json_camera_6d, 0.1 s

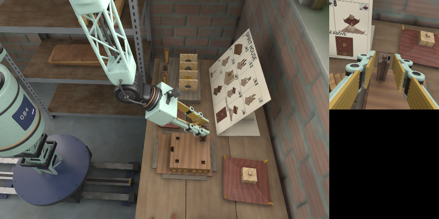R 145 65 926, 77 41 49, -6 81 -58, 38. Camera 941, -2 -59 -81
{"arm": {"position": [0.145, 0.065, 0.926], "rotation": [0.640, -0.418, -0.644, -0.057, 0.810, -0.583], "gripper": 0.038}}

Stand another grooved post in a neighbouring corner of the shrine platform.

{"arm": {"position": [0.129, 0.042, 0.904], "rotation": [0.642, -0.417, -0.643, -0.057, 0.811, -0.583], "gripper": 0.038}}
